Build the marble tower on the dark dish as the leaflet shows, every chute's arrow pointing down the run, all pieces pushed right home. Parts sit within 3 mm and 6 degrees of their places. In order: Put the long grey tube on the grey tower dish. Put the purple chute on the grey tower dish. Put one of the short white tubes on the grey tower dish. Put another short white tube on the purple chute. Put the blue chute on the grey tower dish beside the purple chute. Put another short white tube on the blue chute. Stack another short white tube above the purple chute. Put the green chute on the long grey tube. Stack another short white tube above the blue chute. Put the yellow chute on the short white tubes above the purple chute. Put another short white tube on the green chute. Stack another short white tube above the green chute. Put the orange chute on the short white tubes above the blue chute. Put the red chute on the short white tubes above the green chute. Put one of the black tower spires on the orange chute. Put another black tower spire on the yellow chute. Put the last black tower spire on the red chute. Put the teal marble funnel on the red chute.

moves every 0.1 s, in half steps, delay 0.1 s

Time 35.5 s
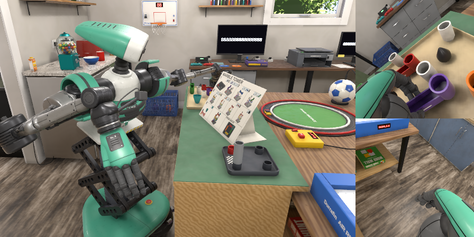C523 R469596385516594531536523410096t515488623i521606624m504606625r487607622l472604602e377581414 L571635710501600501494501400020t515471624i523435625m507435625r490460563l479461557e499592634

L500498500t504463483
L500484500t504465484i497521492r500500497
L500466500t503467486i496519493m499517492r500499497l500500498
L501446502t503472489i496515495m499515494l500500498
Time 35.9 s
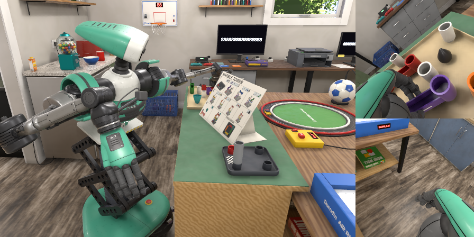C523 R469596385516594530536523410096t515488623i521606624m504606625r487607622l472604602e377581414 L571632710501600501494501400020t515471624i524436625m507436625r490460560l479460554e499591635

L501434504t503475491i498514496m499513495r500499497l500500498
L499442503t503478493i498513496m498512496l500499498
L499460503t502480494i499512497m499511496r500499498
L499480503t502481494i498511496m499510496
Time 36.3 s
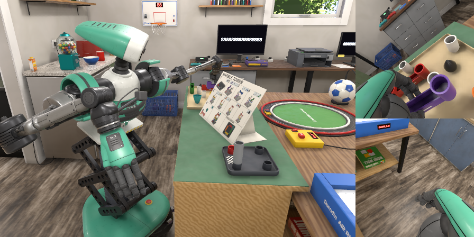C523 R469596385516594530536523410096t515488623i521606624m504606625r487607622l472604602e377581414 L571620710501600501494501400021t515472624i524436626m506436625r490459557l478459552e501586634

Lt502482494i498510497m500509496r500499499l500499499
L500498500r499499499
Lt502479493i499511496m499510496
R500498500 Lt503472490i498514495m499513495r500499500
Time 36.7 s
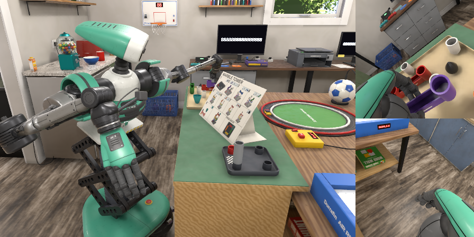C523 R469596385516594530536523410096t515488623i521606624m504606625r487607622l472604602e377581414 L571620710501600501494501400021t515473624i524437625m507436625r490458556l478458551e501586634

R498488501e499492503 L498490501t504470489i498515495m499514494r500499500e495490503
R498472501499500498500e501480504 L498476501t504468488i498516495m499515494e489468509
R497456502e502468506 L498462501499502498500e486448512
R497450502e504460507 L497452502t503470489i498515495m499514494e486438512
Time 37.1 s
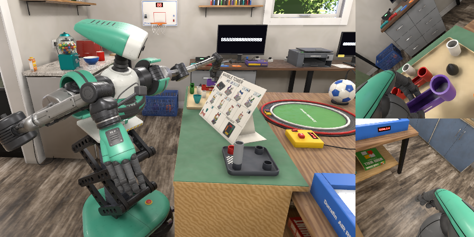C523 R469591385517594530536523410096t515488623i521606624m504606625r487607622l472604602e378577414 L571615710501600501493501400021t515472624i524437626m506436625r490457556l478458551e500580636

R498446501e504456507 L498448501t503473490i497514495m500513494e489434512
R500458500e503460508 L500456500t503474491i498513495m500512495e491442508
R500460500e501458509 L500458500t503477493i498512496m500511496e493446507
R500456500e501454509 L500454500t503478493i498511496m499510496e493442507
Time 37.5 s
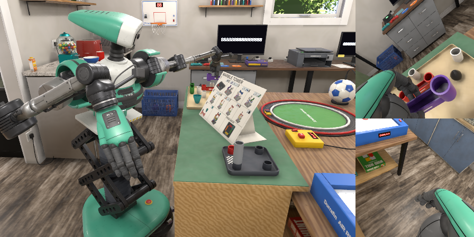C523 R469580386517594530536523410096t515488623i521606624m504606625r487607622l472604602e378567416 L571605711501600500493501400021t515473624i524437625m507436625r490457556l478458551e498567638

R499456498e500454507 L498454501e493440507
R500466500e500460507 L499462498e494448506
R502468499e500462507 L499464498t502479494i499511497e494450506
R502464499e500460507 L502460499e496448505
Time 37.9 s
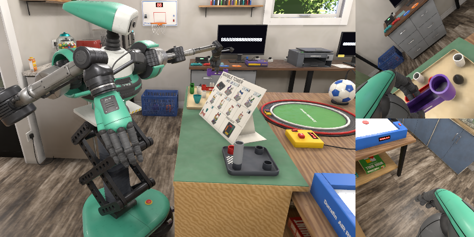C523 R469571385517594530536523410096t515488623i521606624m504606625r487607622l472604602e379558418 L571596710501600500493501400021t515473624i523436625m506436625r490457556l478458551e496555640

R502466499e502460506 L500462500e498448504
R502472499e500464507 L500468500501498502500e498450504
R501484497e497468507 L500478500e498454504
R502496499501500502500 Lt502481494i499510497m500509496e497470499
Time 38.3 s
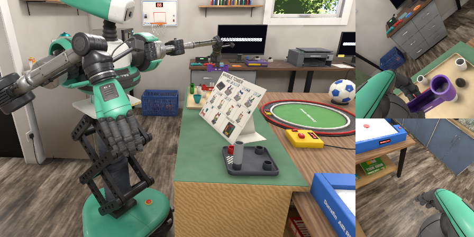C523 R469565385517594530536523410096t515488623i521606624m504606625r487607622l472604602e379550419 L571589710501600501493501400021t515473624i524437626m506436625r490457556l478458551e496544640

R500504500
Lt501482495m500508497
Lt502480494m499509497
hold
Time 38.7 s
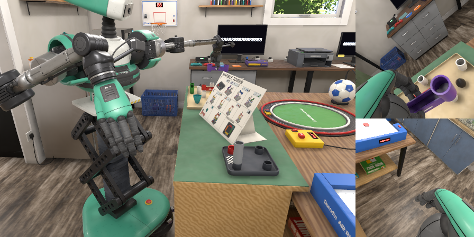C523 R469566385516594531536524410096t515488623i521606624m504606625r487607622l472604602e379549419 L571589710500600501493501400021t515473624i524437626m507436625r490457556l478458551e496543640

B501498500
B507490500
B516477500
B522467500
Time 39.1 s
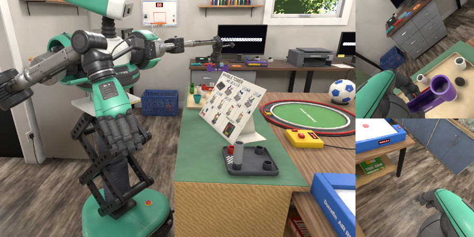C523 R469564381516594530536522410096t515488623i521606624m504606625r487607622l472604602e378549413 L571591707500600500494500400021t515473624i524437626m506436626r490457556l478458551e495543634

B523465500
B520470500
B513481500
hold
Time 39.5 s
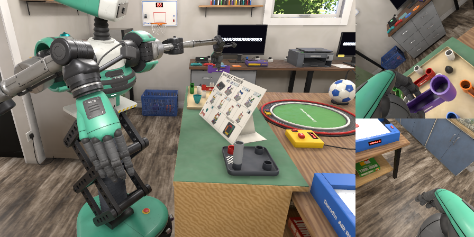C523 R467567362516594532536524410096t515488623i521606624m504606625r487607622l472604602e377549398 L569587688501600502493502400021t515473624i524437626m506436626r490457556l478458551e494543619

hold
hold
hold
hold
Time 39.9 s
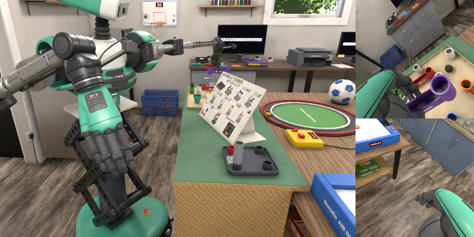C523 R468565365516594530536523410096t515488623i521606624m504606625r487607622l472604602e377549398 L570590691500600501494501400021t515473624i524437626m506436626r490457556l478458551e494543620

L498494494
hold
hold
hold
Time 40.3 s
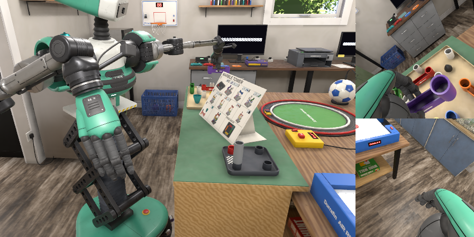C523 R468566364516594531536523410096t515488623i521606624m504606625r487607622l472604602e377549398 L570589690500600501493501400021t515473624i524437626m506436626r490457556l478458551e494543620

hold
L507486478
L516476458
L525466436
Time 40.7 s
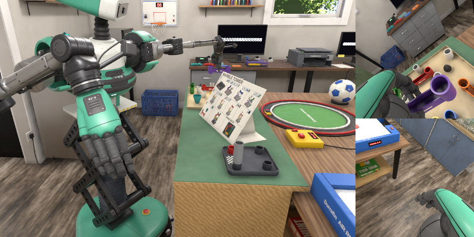C523 R467566364516594531536523410096t515488623i521606624m504606625r487607622l472604602e377549398 L571587685501600501493501400021t515473624i524437626m506436626r490457556l478458551e493542620

L535460415
L542452396
L542450386
L541448384
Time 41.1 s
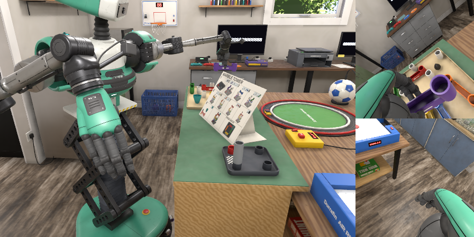C523 R468566364516594531536523410096t515488623i521606624m504606625r487607622l472604602e377549398 L580577664501600501494501400021t515473624i524437626m506436626r490457556l478458551e494541620

L543448383
L541448384
L539452381
L537470378
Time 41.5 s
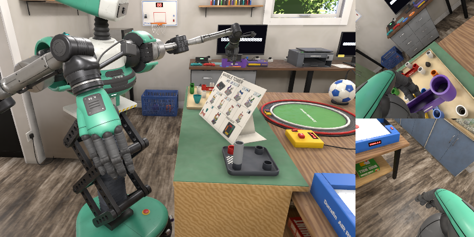C523 R468566364516594531536523410096t515488623i521606624m504606625r487607622l472604602e377549398 L588567639501600501493501400021t515473624i524437626m506436626r490457556l478458551e503539613

L536488373
L535496372
L533498373
L529500373e546492446
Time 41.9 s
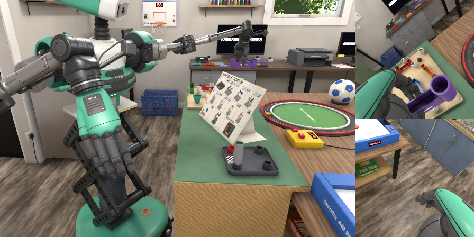C523 R468566364516594531536523410096t515488623i521606624m504606625r487607622l472604602e377549398 L596566611501600501493501400021t515473624i524437626m506436626r490457556l478458551e513539603

L525500371e543490438
L521498369e541482435
Re500500500 L517500369e536472431
L514498371e532464429
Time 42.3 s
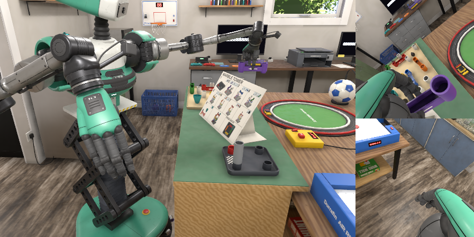C523 R468566364516594531536523410096t515488623i521606624m504606625r487607622l472604602e377549398 L601567582500600500493500400021t515473624i524437626m506436626r490457556l478458551e521535589

L509498372e529468421
Re500496500 L502498369e523472415
Re502498499 L495502369500500500500e518476411
L491502370500498500500e514476409
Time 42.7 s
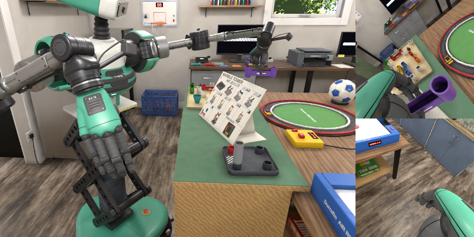C523 R468566364516594531536523410096t515488623i521606624m504606625r487607622l472604602e377549398 L601567553500600500494500400021t515473624i524437626m506436626r490457556l478458551e527529570

L485500371e508480406
L476500372e500482409
Re500502500 L466504376e495484412
L459520383e492496426
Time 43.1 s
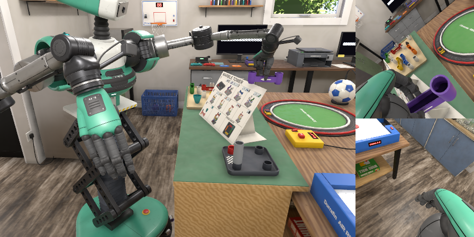C523 R468565364516594530536523410096t515488623i521606624m504606625r487607622l472604602e377549398 L596568524500600500495500400021t515473624i524437626m506436626r490457556l478458551e527524550

L456542393t502481495i498511497m500509496e493508438
L457566409498498501500
L457594428
L457606438
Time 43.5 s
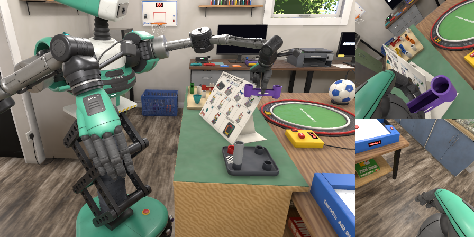C523 R467566364516594531536523410096t515488623i521606624m504606625r487607622l472604602e377549398 L586583504500600500496500400021t515473625i524437626m506437625r490457556l478458551e526530539

L455608443t502482495i498509497
L453604447m500508497
L454598451t502483495e493542471
L458584461500498500500e490534471
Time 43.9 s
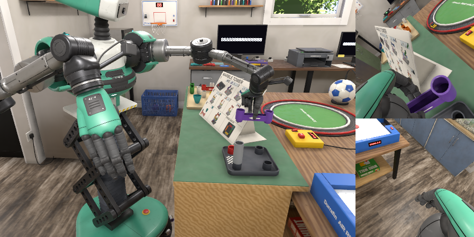C523 R468566364516594531536523410096t515488623i521606624m504606625r487607622l472604602e377549398 L576606492499600500496500400022t515473625i523437626m507437625r490457556l478458551e525540533

L466568470t502482495m499508497
L479538483
L492512496t502480494
hold
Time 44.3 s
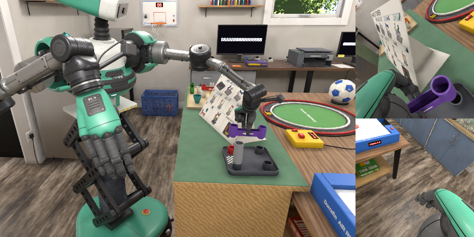C523 R468566364516594531536523410096t515488623i521606624m504606625r487607622l472604602e377549398 L571616488499600500497500400021t515473625i523437626m506437625r490457556l478458551e523545529

Li499510496m499509496
Lt502480494
L502506503499500498500
L502516506498498497500t502476492i498512496m500510495
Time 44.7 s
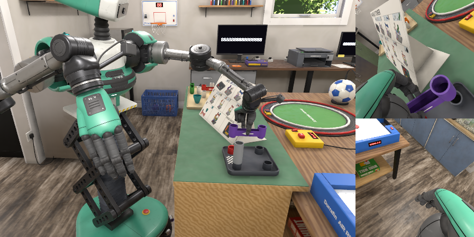C523 R468566364516594531536523410096t515488623i521606624m504606625r487607622l472604602e377549398 L571616488500600499497499400021t515473624i524437625m506437625r490457556l478458551e524545530

L500526507498498497500t503474491i498513496m500512495
L501532504t503473491i498514496
L501536502t503472490i498514495
L500536500499500498500t503474491
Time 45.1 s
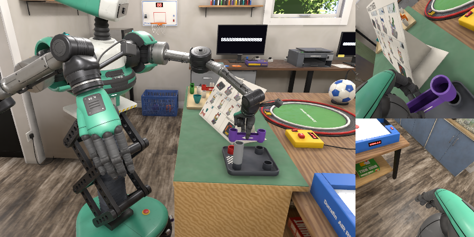C523 R468566364516594531536523410096t515488623i521606624m504606625r487607622l472604602e377549398 L571623489501600498498498400021t515473624i524437626m507437625r490457556l478458551e523548530

L500532500t503475492i498513496
L500526500t502477493i498512496m499511496
L500522500t502478493i498511496m499510496
L500516500t502479493
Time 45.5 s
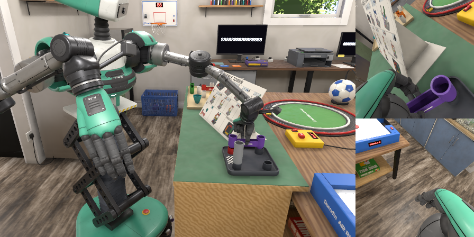C523 R468566364516594531536523410096t515488623i521606624m504606625r487607622l472604602e377549398 L571630489502600498498498400021t515473624i524437625m506437625r490457556l478458551e522552528

L500512500t502480494m499509496
L498510501i499511497
L500504500t502477493m500510496
L500504500t503475492i498512496m500511496
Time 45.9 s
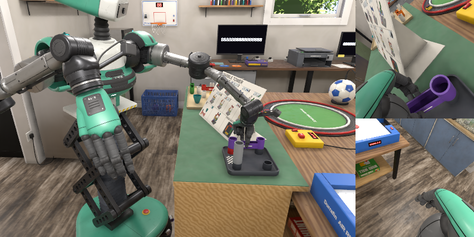C523 R467566364516594531536523410096t515488623i521606624m504606625r487607622l472604602e377549398 L571631489502600498498498400021t515473624i524437625m506437625r490457556l478458551e522553527

hold
Lt502477493m499510496
Lt501483495i499509497m499508497
Lt501494499i500503499m500503499
L500502500t500501500i500499500m501500500
Lt500501500i500499500m500499500
L500500500t500501500i500498500m500498500
L500498500t500502500i500498500m500497500
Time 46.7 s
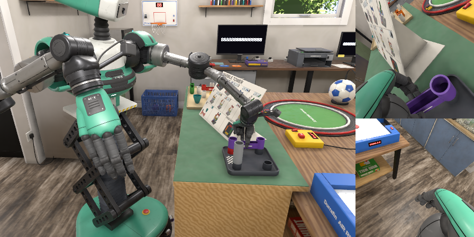C523 R468566364516594531536523410096t515488623i521606624m504606625r487607622l472604602e377549398 L571631489502600498498498400025t515475625i524435625m507435625r490457556l478458551e522553527

L500492500t500505500i500493500m500494500r500501501l500501501
L499480503t500510500i500489500m500489500r500502504
L502468503t500513500i500485500m500485500l501502505
L503458505500502500500t500509500r500501507l501501503
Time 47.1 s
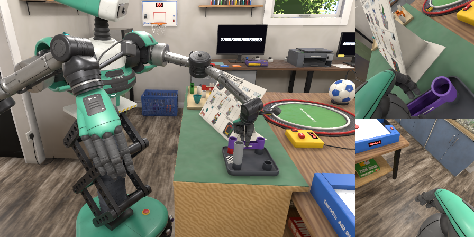C523 R468566364516594531536523410096t515488623i521606624m504606625r487607622l472604602e377549398 L572627489502600498498498400045t515484625i524424626m507424625r490459559l478460553e523551529

L505450508500504500500l500501503e511466517
L510440512500506500500r500500504l500501504e512458521
L514428517501508502500r500500502
L514416522501510502500r500500502l501500503
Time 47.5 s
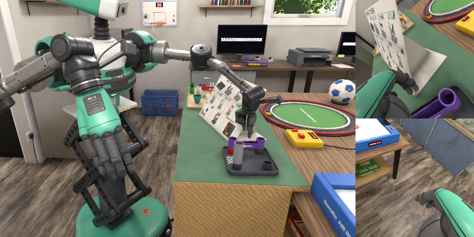C523 R467566364516594531536523410096t515488623i521606624m504606625r487607622l472604602e377549398 L574615492502600498493498400056t515489625i524418625m507418625r490459565l478461558e525543534

L518404524500510500500
L520394527500512500500
L522386533500514500500l500500501e503442541
L523382538500514500500e499440542
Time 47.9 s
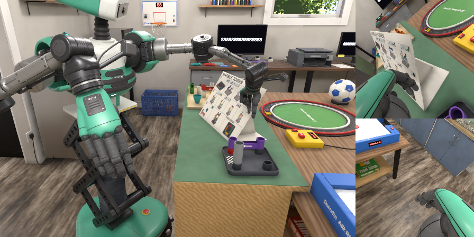C523 R468566364516594531536523410096t515488623i521606624m504606625r487607622l472604602e377549398 L579592498502600498483498401056t515489625i524418625m507418625r490459566l479461559e527531544

Re500498500 L525388546501516502500e493436540
L532418567501522502500e494448559
L539452592502526499500e495470587
L538478612500526500500e494488604
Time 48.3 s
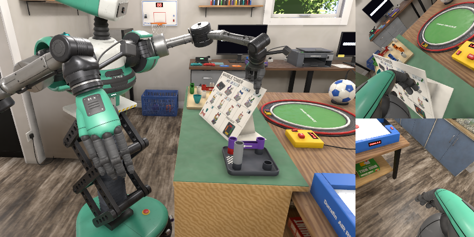C523 R467566364516594531536524410096t515488623i521606624m504606625r487607622l472604602e377549398 L586573512502600498468499405056t515489625i524418625m507418625r490459566l478461560e526520558

L533494622500526500500
L523500626500524500500
L513500625500520500500
L506500625502516499500
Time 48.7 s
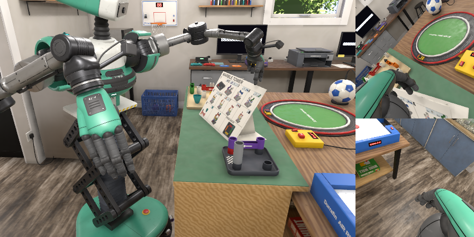C523 R468566364516594531536523410096t515488623i521606624m504606625r487607622l472604602e377549398 L592572539501600497451498413056t515489625i524418625m507418625r490459566l478461560e522524583

L500500627502514499500
L493502627501512502500
L488502628501510502500
L483502626502508499500
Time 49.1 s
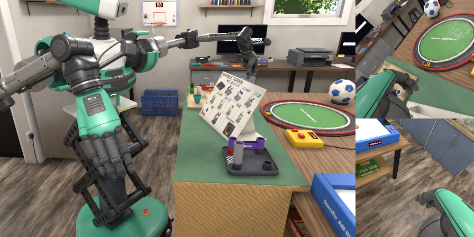C523 R468566364516594531536523410096t515488623i521606624m504606625r487607622l472604602e377549398 L591572568501600498443499418056t515489625i524418625m507417625r490459566l478461560e511534604

L480502626502506499500
L474502625500506500500
L472502624500504500500e439570542
L469504624503504501500e442568531
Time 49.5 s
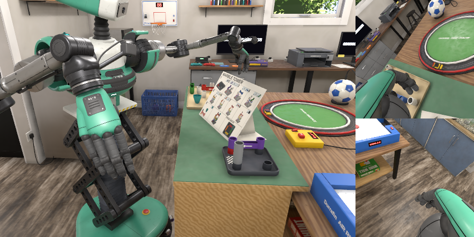C523 R467566364516594531536523410096t515488623i521606624m504606625r487607622l472604602e377549398 L585572596502600498439500421056t515489625i524418625m507417625r490459566l478461560e498549617

L465504621e444556525
L463502622e444548520
L460504622500502500500
L460514617
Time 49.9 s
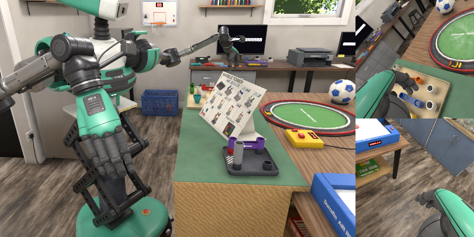C523 R467566364516594531536523410096t515488623i521606624m504606625r487607622l472604602e377549398 L577573623501600499438500422056t515489625i524418625m507417625r490459566l478461560e486561621

L459530613503502501500
L461552605e447536506
R500500500 L462568599e449536502
L463578594e450534500
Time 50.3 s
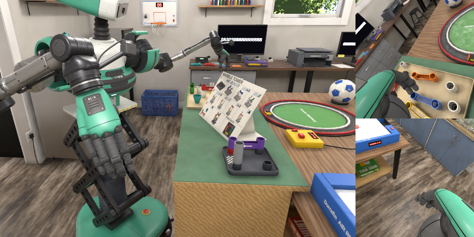C523 R467566364516594531536523410096t515488623i521606624m504606625r487607622l472604602e377549398 L569583647501600500437500422056t515489625i524418625m507417625r490459566l478461560e474568623

L462578592e457530497
L460578591
L460578591
L462576587
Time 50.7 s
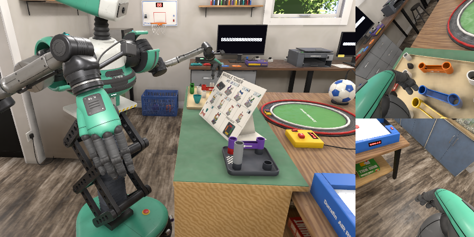C523 R468566364516594531536523410096t515488623i521606624m504606625r487607622l472604602e377549398 L560600668500600500437500422056t515489625i524418625m507417625r490459566l478461560e465573622

L463570582
L466562572
L469554566e499510496
L474544555
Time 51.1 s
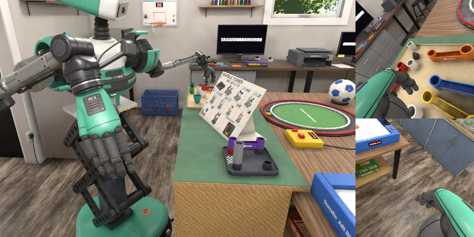C523 R467566364516594531536523410096t515488623i521606624m504606625r487607622l472604602e377549398 L552614684500600500437500422056t515489625i524418625m507417625r490459566l478461560e463575622

L479538548
L482534545
L480534542
L488520525
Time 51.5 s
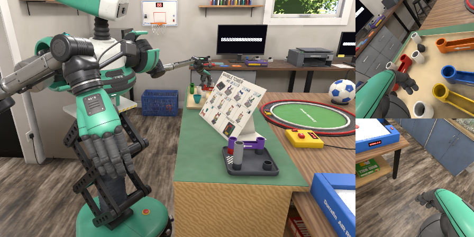C523 R468566364516594531536523410096t515488623i521606624m504606625r487607622l472604602e377549398 L547622695500600500437501422056t515489625i524418625m507417625r490459566l478461560e466575622

hold
hold
hold
L497526502503500501500t500497500i500503500m500503500
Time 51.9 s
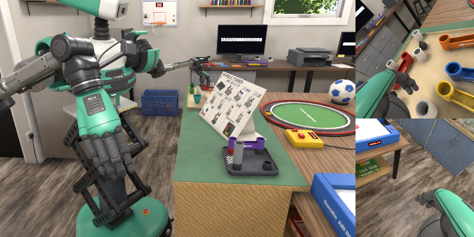C523 R467566364516594531536523410096t515488623i521606624m504606625r487607622l472604602e377549398 L546622696501600501437501422056t515489625i524418625m507417625r490459566l478461560e466575622

L495552503t500492500i500508500m500508500
L497552502t500488500i500512500m500512500
L500534500t500489500i500512500m500512500
L500516500503500501500t500489500i500511500m500511500
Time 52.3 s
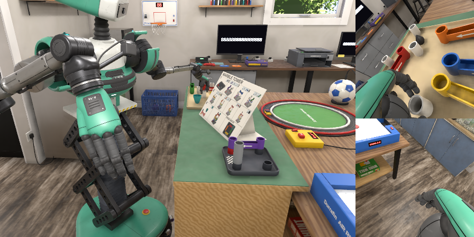C523 R468566364516594531536523410096t515488623i521606624m504606625r487607622l472604602e377549398 L546632696500600502437502422034t515478625i524429626m507429625r490459566l478461560e467577620

Lt500496500i500506500m500505500
L499500498500500500500t501494498i500503499m499502499
L500500500t502477493i498510497m499509496r500500498l500500498
Lt504463485i497518493m499516492r500500497l501500497
